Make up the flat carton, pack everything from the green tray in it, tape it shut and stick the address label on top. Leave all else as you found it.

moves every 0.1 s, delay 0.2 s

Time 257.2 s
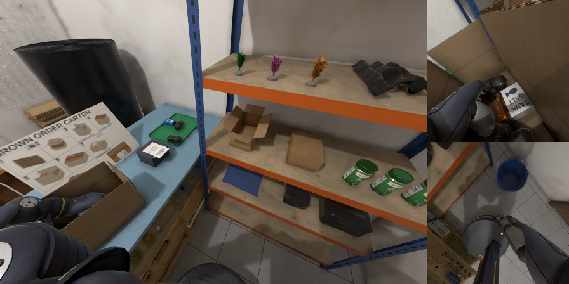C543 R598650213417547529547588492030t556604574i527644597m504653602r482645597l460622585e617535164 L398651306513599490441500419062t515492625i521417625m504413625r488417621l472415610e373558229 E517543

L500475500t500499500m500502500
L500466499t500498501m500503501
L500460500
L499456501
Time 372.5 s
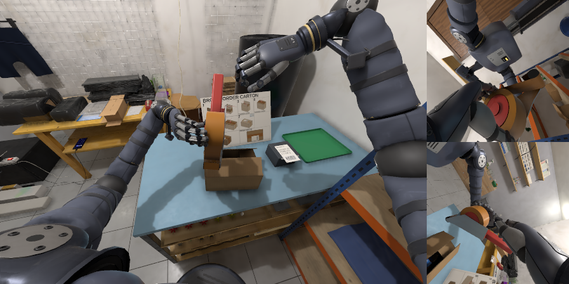C543 R532543354467587537407478469000t564595580i523580605m504584611r487579606l468569591e595554295 L500568334599500484516519597096t516512623i522396625m504396626r488399622l473402606e423608311 E517543

L499499499
hold
hold
R493504502
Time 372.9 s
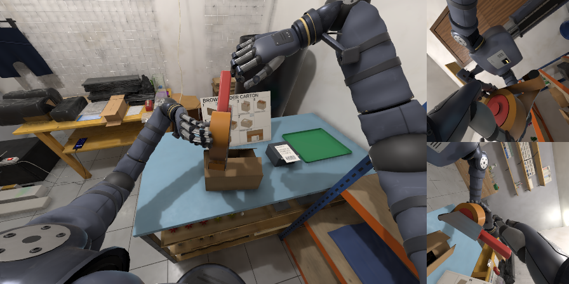C543 R529540355465585538409479463000t564595580i523580605m504584611r487579606l468569591e593553295 L504567331597498476524515596096t515512623i522396625m505396626r488399622l473402606e427608313 E517543

R484509504
R473516507e489504505 Lt494464502i497532503
R466520510499501500500
R465521511
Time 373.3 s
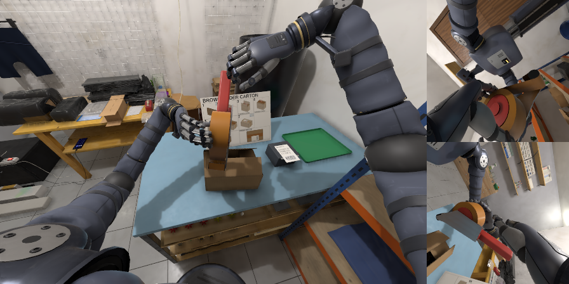C543 R525542356465585538409479463000t564595580i523580605m504584611r487579606l468569591e591554296 L504567332597498476524516596096t515512623i522396625m505396626r488399622l473402606e426608313 E517543

R469521511
R479519511500501501500
R489517511
R499514510500500500500
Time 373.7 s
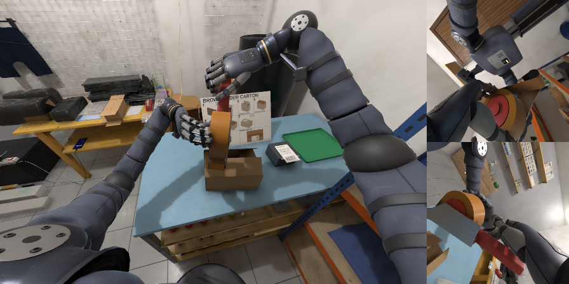C543 R512550360465586537409479464000t564595580i523580605m504584611r487579606l468569591e583556299 L504567332597498476524516596096t515512623i521396625m504396626r488399622l473402606e427608313 E517543

R505512509
R508508506
R509505503
R509502501
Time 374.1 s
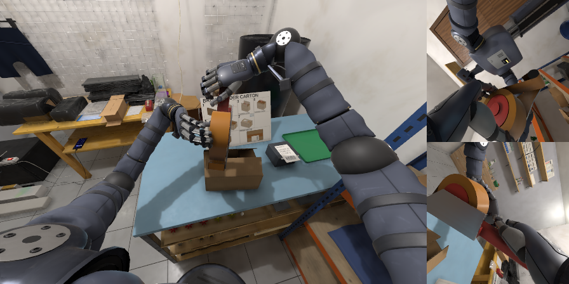C543 R509558366465586537409478465000t564595580i523580605m504584611r487579606l468569591e580559300 L504567332597498476524516596096t515512623i521396625m504396626r488399622l473402606e426608313 E517543

R506501500
R503500500
hold
Rt501500500
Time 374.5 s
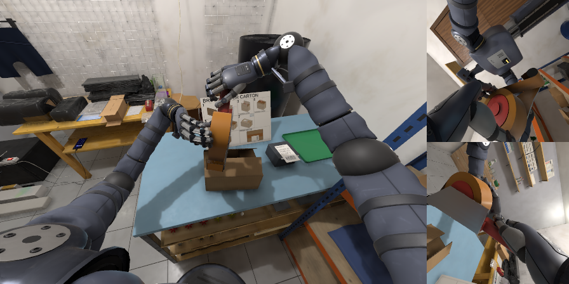C543 R512559366465586537409478465000t564596580i523580605m504584611r487579606l468569591e581560300 L504567332597498476524516596096t517512623i521396625m504396626r488399622l473402606e426608313 E517543

hold
R501500499i500489494m501488494r501488493l501491494
Ri499487493m501486492r501486492l501489493
Ri499488492m500487492r500487492l501490493 Lt491463502i499533504m502518501r502509501
Ri500489491m500488490r500489490l500501501
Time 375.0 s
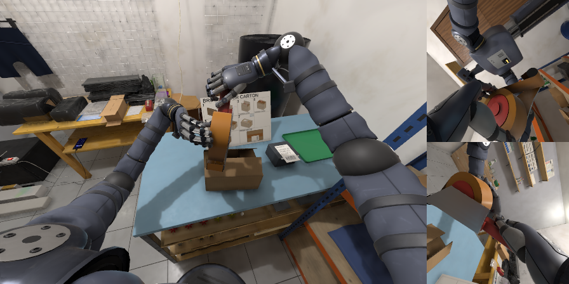C543 R512559367465586537409479465000t565596579i523580604m504583611r487578606l469568591e581560300 L504567332597498476524516596096t517512623i521396625m504396626r488399622l473402606e427608313 E517543

Ri500495497m500490490r500491490
Ri500502502m500491489r501492489
Rm500493489r500494489
Rm500493489r500494489
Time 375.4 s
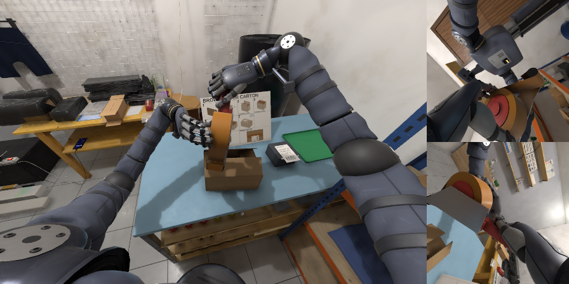C543 R512559366465586538409479465000t565596579i523563594m505563596r488558591l469561587e581560300 L504567332597498476524516596096t517512623i522396625m505396626r488399622l473402606e427608313 E517543

Rm500493488r500494489
Rm500498498r500494488
Ri500498498m500500499r500500499l500498498 Lt490462501m501517500r502508501
Ri500497497m500500499r500500499l500497498
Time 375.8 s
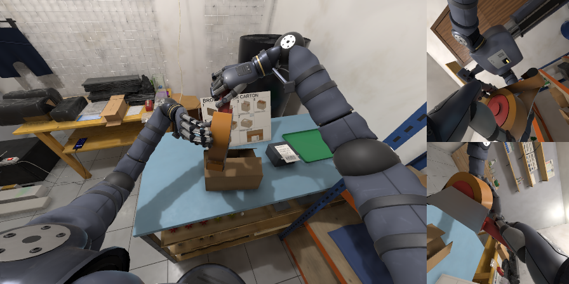C543 R512560366465586537409479465000t565596579i522567597m505554583r488550577l469562587e581560300 L504567332597498476524516596096t517512623i522396625m505396626r488399622l473402606e427608313 E517543

Ri500496497r500500499l500497498
Ri500496496m500499497l501497498
Ri500495495m500499496r500499497l501497497
Ri500496495l501497497
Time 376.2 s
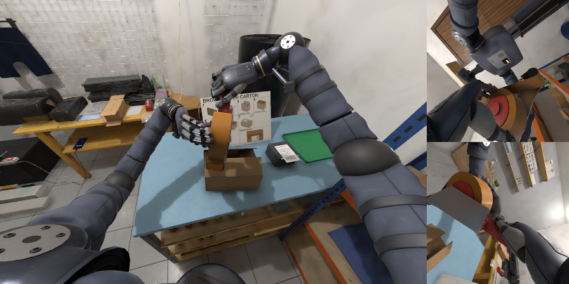C543 R512560366465586537409479465000t565596579i522565595m505553583r488548576l469560585e581560300 L504567332597498476524516596096t517512623i522396625m505396626r489399622l473402606e427608313 E517543

Ri500496496m500498496r500499497
Ri500497497r500499497l500498499
Ri500497497m500499496l500498499
R500500500i500497497m500499496r500499497
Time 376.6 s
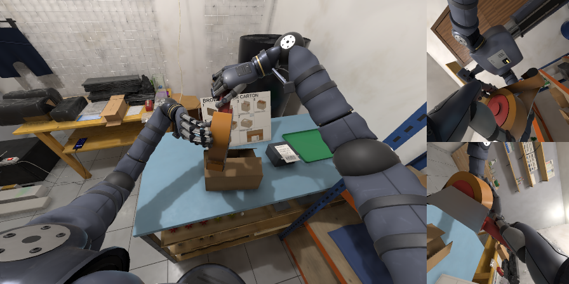C543 R512560366465586538409479465000t565596579i522560590m505552581r488547575l470556582e581560300 L504567332597498476524516596096t517512623i522396625m505396626r489399622l473402606e427608313 E517543

R499500499i500497497l500499499
R498500499i500497496m500499496r500499497l500499499
R498501499m500499496l500499499
R498501499m500499496r500499497l500499499
R497501499i500497496m500499496l500499499
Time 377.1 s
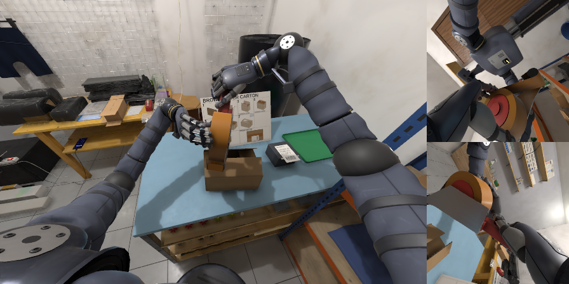C543 R512560366465586538409478465000t566596579i523558589m505551580r488546574l470554581e581560300 L504567332597498475525516595096t517512623i522396625m505396626r489399622l473402606e427608313 E517543

R497501499m500499496r500499496l500499499
R497501498t498500501m500499496l500499499
Rm500499496l500499499
R499502498i499498496m500499496r500500496l500499498
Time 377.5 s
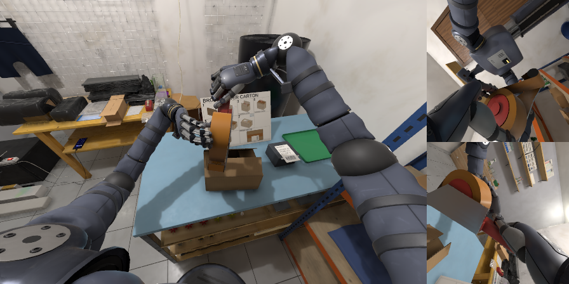C543 R511560367465586538409478465000t567595578i524557588m505549580r488545573l470553579e581560300 L504567331597498476525516596096t517511623i522396625m505395626r489398622l473402606e427608313 E517543

R498502498m500499495
Ri499498496l500499498
R497501498i500498496r500500496
Ri500498496m500499495l500499498
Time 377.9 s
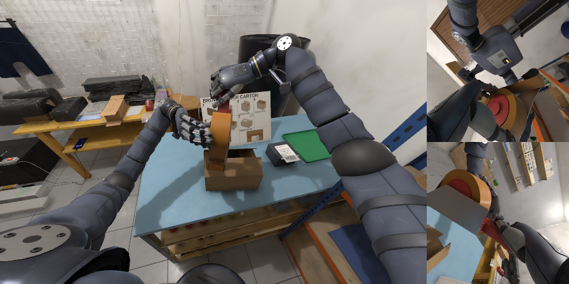C543 R510560367465586537409478466000t565596578i522554586m505548579r488544572l470551577e580560300 L504567332597498476524517596096t517511623i522395625m505395626r489398622l473402606e426608312 E517543

hold
Ri500498496r500500496
R499501498l501499498
Ri500498496
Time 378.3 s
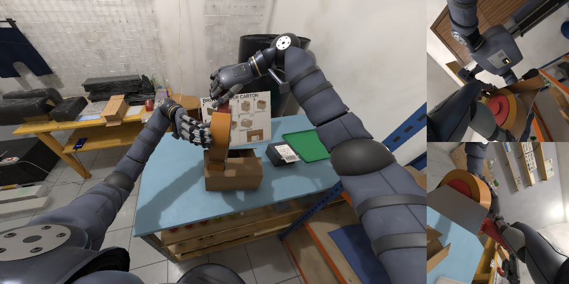C543 R510560366465586537409478466000t565596578i522554586m505547578r488544572l470550575e580560300 L504567331597498476524517596096t517511623i522395625m505395626r489398622l473402606e426608312 E517543

hold
Ri500498496r500500496l500499498
Lt489462501i498535503m502517500
Ri500498496
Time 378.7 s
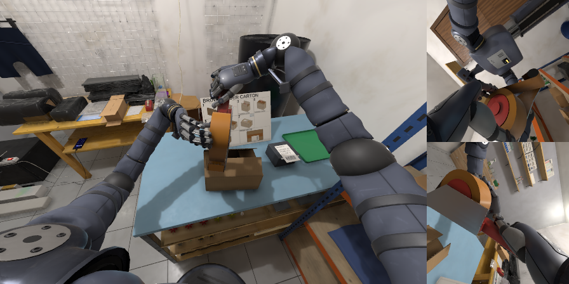C543 R510560366465586537409478466000t565596578i522553585m505547578r488544572l471549573e580560300 L504567331597498476524516596096t517511623i522395625m505395626r489398622l473402606e426608312 E517543

Rl500499498
hold
Ri500498496r500500496
Rl500499498
Ri500498496m500499495r500500496 Lt493472503i498525504m501513501r501507501
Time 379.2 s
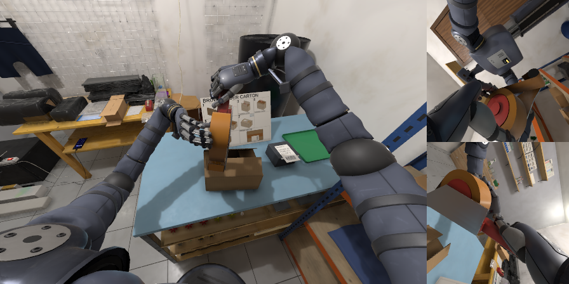C543 R510560366465586537409478466000t565596578i522552585m505547578r488543572l471548570e580560300 L504567331597498476524517596096t517511623i523396625m506395626r489398622l473402606e426608312 E517543

Lt497491502i499508502m500504500r500502500
Ri500498496l500499498 Lt500501500i500499500m500499500r500499500l500499499
Rr500500496 Lt499502500i500498500m500498500r500498500l500498499
Ri500498496 Lt498502499i500498499m500497498r500497500l500496498
Lt498502499i499498499m500496497r500496499l500495497
Ri500498496 Lt497507495i498489493m499488492r499489495l499485490
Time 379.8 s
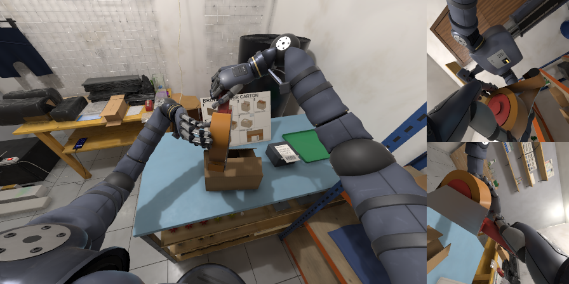C543 R510560366465586537409478465000t565596579i522552585m505546578r488543571l471547569e580560300 L504567332597497476524516596096t519514622i523393624m506394625r489397622l473402605e426608313 E517543

Lt496514491i498480485m499482488r499483490l498482486
Ri500498496 Lt496518487i499483487m499487491l498483486
Lt501510492i499492493m499494496r499491494l499492492
Lt503502499i500499500r499495496l500498498
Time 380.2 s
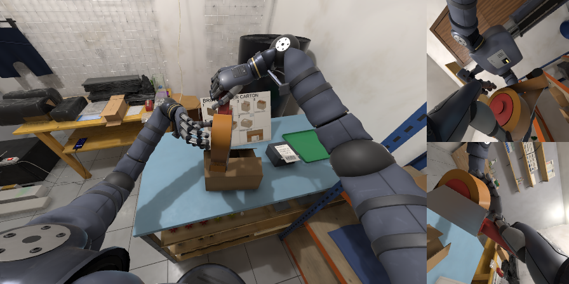C543 R509561366465586538409479465000t565596579i522551584m505546578r488543571l471546569e580561300 L504566332597497476524515596096t517522618i522387621m505385620r489388619l472390598e427608313 E517543

Rm500500495 Lt500497502
Ri500498496 Lt497497502
Lt498498500
hold
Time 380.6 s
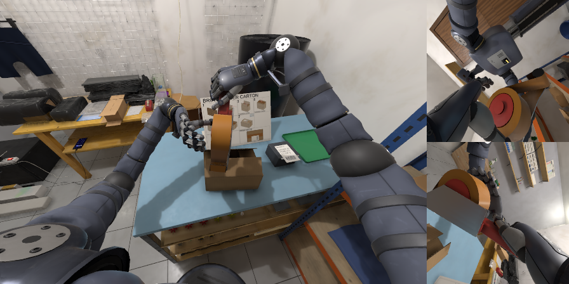C543 R509560366465585539409479465000t565596579i522550584m505546578r488542571l471546569e580561300 L504566332597497476524515596096t517533611i521375612m504375613r488375610l471379588e427608313 E517543

hold
Rr500500496
hold
hold
hold
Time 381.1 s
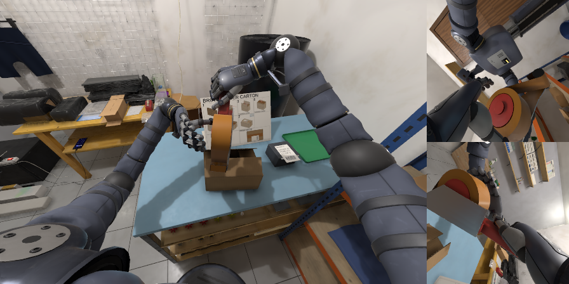C543 R509560366465585539409479465000t565596579i522550584m505546577r488542571l471546569e580561300 L504566332597497476524515596096t515531611i521376612m504375613r487375609l471379589e427608313 E517543

L499500499
L493500500
L485501501499501500500
L475501503
L469501503499501500500
L474501502e483496495
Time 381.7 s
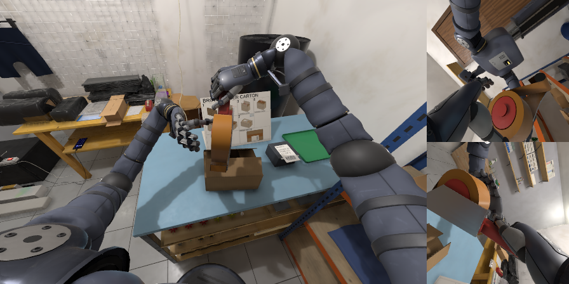C543 R509560366465585539409479465000t565596579i522550584m505546577r488542571l471546569e580561300 L501567332597497475525516596096t515531611i521376612m504375613r487375609l471379589e425608312 E517543

L482501501499501500500
L491500501
hold
hold
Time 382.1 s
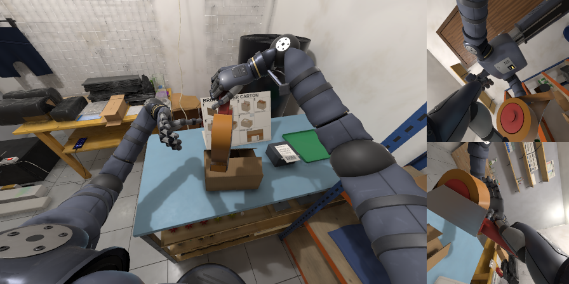C543 R509560366465585539409479465000t565596579i522550584m505546577r488542571l471546569e581561300 L489567333597497474526518595096t515531611i521376612m504375613r487375609l471379589e419606310 E517543

hold
Lt500501500
Lt516491506i500497498m500498500
Lt547462507i502491494m500494500r499496499l499500500
Lt563430493i504488491m500481495r498491496l496499499
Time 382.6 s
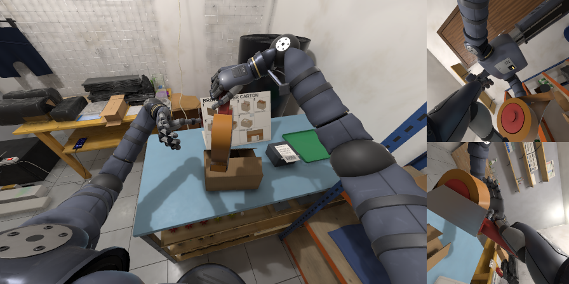C543 R509560366465585539409479465000t565596579i522550584m505546577r488542571l471546569e580561300 L489567333597497474526518595096t515531611i521376612m504375613r487375609l471379589e418606310 E517543

Lt546407471i505487490m500477491r496484491l493498498
Lt503406459i503490491m500481490r496486490l492498497
Lt478434466l494499498
Lt473466485r499497497
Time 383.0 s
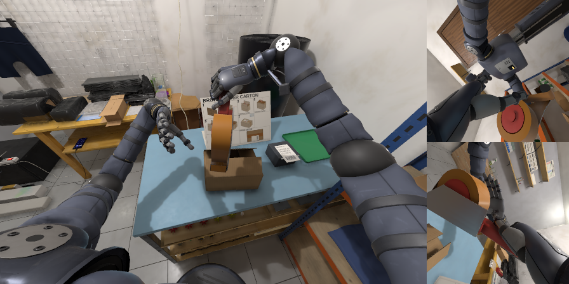C543 R509560366465585539409479465000t565596579i522550584m505546577r488542571l471546569e580561300 L489567333597497474526518595075t586447598i526361601m504352606r484361602l465378587e418606310 E517543

Lt485489497i500499499
Lt493497501 B499500501
Lt495498500l499498497 B495500509
B487500524
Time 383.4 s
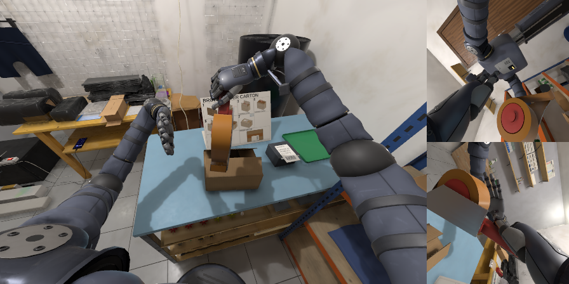C543 R509560366465585539409479465000t565596579i522550584m505546577r488542571l471546569e580561300 L489567333597497474526518595031t560398574i527357597m504346602r483355597l461379588e418606310 E517543

R498498497i500498495 L498499497 B478499541
R495497495 L496498496500499500500 B470499554
L495498496 B465498562
R498497497m500500495 L498499497 B462498566
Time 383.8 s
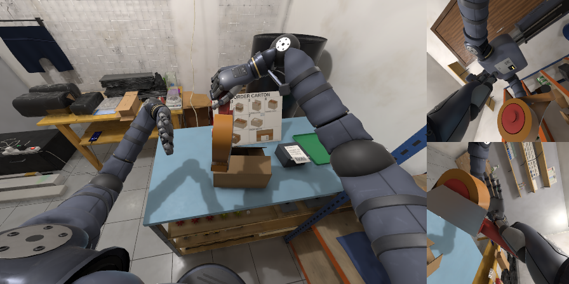C543 R509561366465585538409478465000t566596579i522549584m505545577r488542571l471546569e582561299 L489567333597497474526518595029t555396574i527357597m504346602r483355597l461379588e420606312 E517543

B463498565
B467498558
B472499549
B479499534
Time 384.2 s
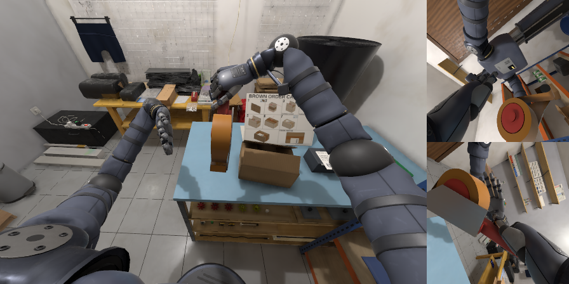C543 R509560366465586539409479465000t566596579i522549584m505545577r488542571l471546569e583561300 L489567333597497475525518595029t555396574i527357597m504346602r483355597l461379588e421606313 E517543

R504499500 L503500501 B489500519
hold
R505501503 L504501503
L503501502
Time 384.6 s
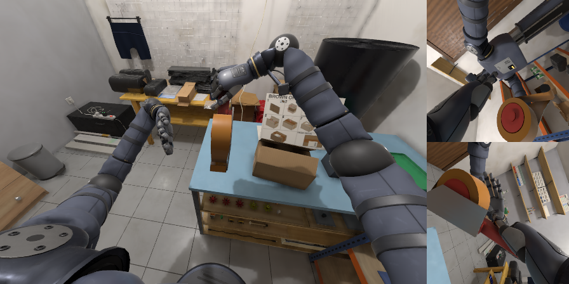C543 R509560366466585539409479465000t566596579i522549584m505545577r488542571l471546569e581561301 L489567334597497475525518595029t555396574i527357597m504346602r483355597l461379588e419606311 E517543

hold
R498497496
L499499498
hold
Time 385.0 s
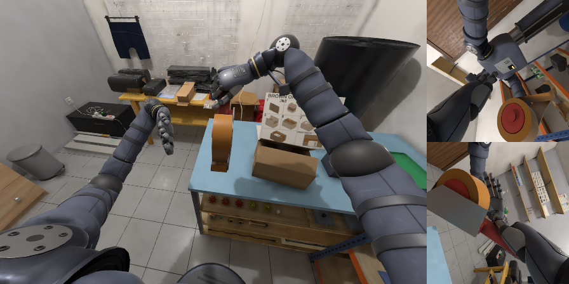C543 R509561366465585539409479465000t566596579i522549584m505545577r488542571l471546569e580561300 L489567333597497475525518595029t555396574i527357597m504346602r483355597l461379588e418606309 E517543

hold
hold
hold
R500496495507504498500 L497506496495499503500
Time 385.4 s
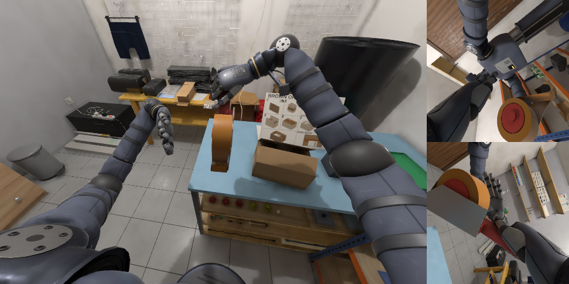C543 R509560366465585539409479465000t566596579i522549584m505545577r488542571l471546569e580561300 L489567333597497475525518595029t555396574i527357597m504346602r483355597l461379588e418606309 E517543

R501492492513508496500 L494514493490498506500
R502490490513510495500 L493516491489498506500
R501490489513510495500 L494515491489498507500
R501490490512510496500 L495516492489498508500
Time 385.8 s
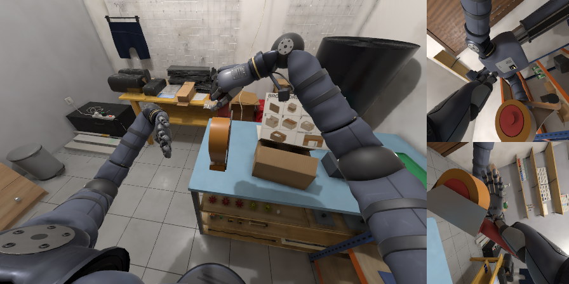C543 R510558365472580553406487470000t566596579i522549584m505545577r488542571l471546569e585563298 L487571332597500477522529593029t555396574i527357597m504346602r483355597l461379588e415608306 E517543

R501491492511510497500 L496517494489497508500
R502492493512511498500 L498516494490496508500e483500484
R502493492512511498500 L499516494490496508500
R503492493512512498500 L500516494490496509500e490503485
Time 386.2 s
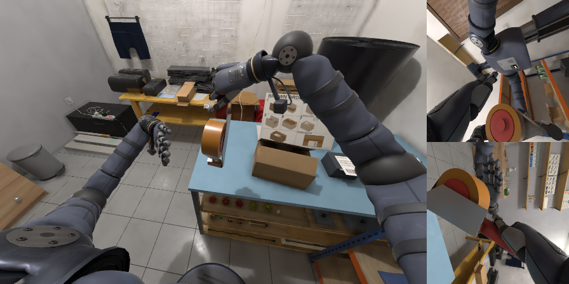C543 R511554362487568572401498484000t566596579i522549584m505545577r488542571l471546569e593563295 L485579329598508481514546588029t555396574i527357597m504346602r483355597l461379588e409610299 E517543

R503493494512512499500 L501516495490495510500e495507484
R503494494512512499500 L502516496490494510500e494506485
R504495495511513499500 L504516496489494510500e495506485
R504494496511514500500i500498496 L506515496490494510500e498507486
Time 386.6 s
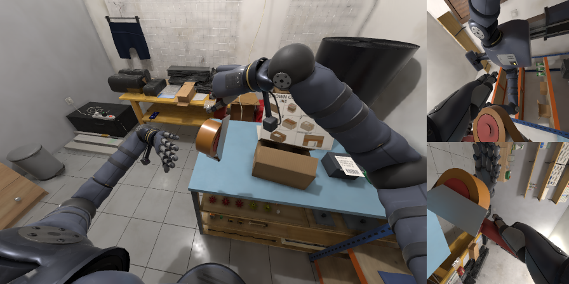C543 R513551360501554584400502500000t566596579i522549583m505545577r488542571l471546569e598563293 L485586327597518485502559581029t555396574i527357597m504346602r483355597l461379588e404611292 E517543

R504494496511514501500 L508516497490493511500e496504487
R506496497510514502500 L511516498490492511500e492499489
R507496499509515502500 L513516499491491511500
R507498500509515502500i500498496 L516515500491490512500
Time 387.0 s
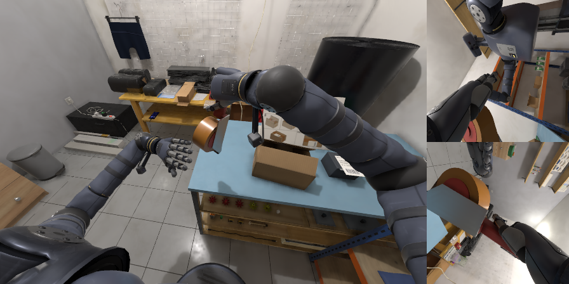C543 R515548359522535591403500524000t566596579i522548583m505545577r488542571l471546569e597564293 L489594326594533492481571568029t555396574i527357597m504346602r483355597l461379588e402614286 E517543

R507498500508515503500 L518515501491490512500
R508498501507515503500m500500495 L521514503491489511500
R508498502506515503500i500498495 L523513503492488511500
R509500503504515503500 L526512504492488511500
